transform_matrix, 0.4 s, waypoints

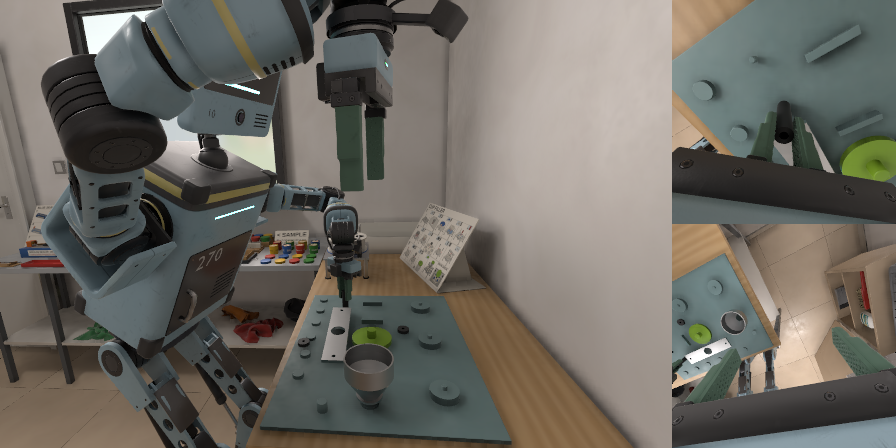R 569 -348 494, 0 0 -100, 0 -100 0, 110. L 364 255 66, 0 0 -100, 85 -53 0, 19. Base. Camera 644 -705 517, -29 93 -21, 96 29 -4
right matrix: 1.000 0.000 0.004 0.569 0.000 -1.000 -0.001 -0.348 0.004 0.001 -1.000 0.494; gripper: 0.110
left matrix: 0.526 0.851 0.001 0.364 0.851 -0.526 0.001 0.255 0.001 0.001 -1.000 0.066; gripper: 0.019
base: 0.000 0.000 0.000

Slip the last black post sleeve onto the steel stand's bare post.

left matrix: 0.525 0.851 0.001 0.363 0.851 -0.525 0.001 0.257 0.001 0.001 -1.000 0.090; gripper: 0.009
